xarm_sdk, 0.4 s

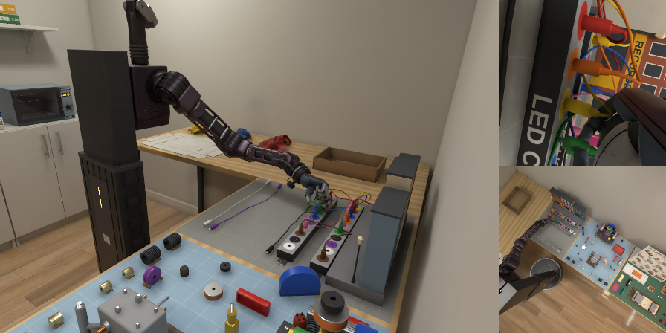R 189 -699 48, -70 -48 -53, 52 -85 8, 1, tips 13 29 90, 16 47 92, 6 37 53, -8 36 47, -18 35 43. Base. Camera -612 -1045 490, 74 58 -35, 63 -78 3
arm.set_servo_cartesian([188.8, -699.0, 48.0, 171.3, 57.8, 24.1])
arm.set_gripper_position(8)
arm.move_thumb(12.9, 29.1, 90.0)
arm.move_index(15.6, 47.3, 91.9)
arm.move_middle(5.6, 37.5, 53.0)
arm.move_ring(-8.1, 35.8, 47.2)
arm.move_little(-18.5, 35.2, 42.8)
base.move(0.0, 0.0, 0.0)

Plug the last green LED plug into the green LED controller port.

arm.set_servo_cartesian([187.8, -696.6, 35.5, 171.9, 57.8, 24.6])
arm.set_gripper_position(0)
arm.move_thumb(17.0, 46.6, 79.6)
arm.move_index(19.0, 30.0, 80.1)
arm.move_middle(5.5, 37.5, 52.9)
arm.move_ring(-8.1, 36.0, 47.2)
arm.move_little(-18.2, 35.2, 43.1)
base.move(-0.1, 0.0, 0.0)
